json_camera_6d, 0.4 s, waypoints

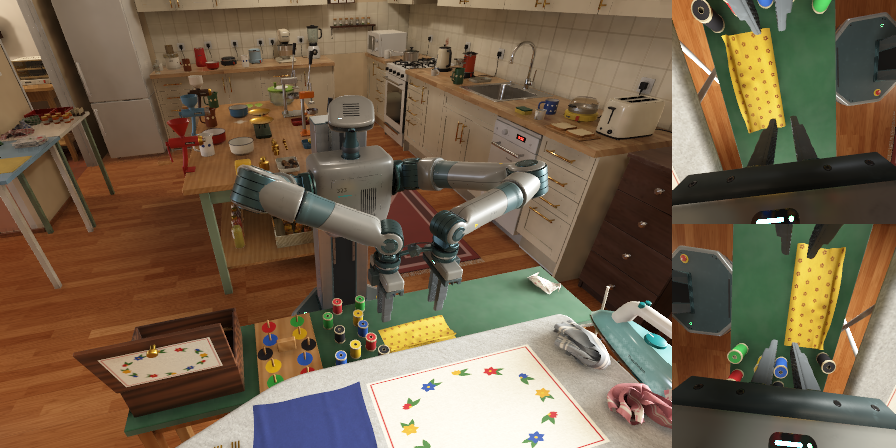R 135 250 1028, 3 84 53, 24 51 -82, 25. L 288 225 1059, 2 84 54, -26 -52 82, 26. Base. Camera 1633, -3 -84 -54
{"right": {"position": [0.135, 0.250, 1.028], "rotation": [0.969, -0.153, 0.192, 0.244, 0.513, -0.823], "gripper": 0.025}, "left": {"position": [0.288, 0.225, 1.059], "rotation": [-0.966, 0.157, -0.203, -0.256, -0.517, 0.817], "gripper": 0.026}, "base": [0.000, 0.000, 0.000]}

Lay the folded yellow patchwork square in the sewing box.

{"right": {"position": [0.140, 0.295, 1.048], "rotation": [0.963, -0.170, 0.208, 0.267, 0.507, -0.820], "gripper": 0.025}, "left": {"position": [0.294, 0.269, 1.083], "rotation": [-0.962, 0.166, -0.217, -0.272, -0.515, 0.813], "gripper": 0.026}, "base": [0.000, 0.000, 0.000]}
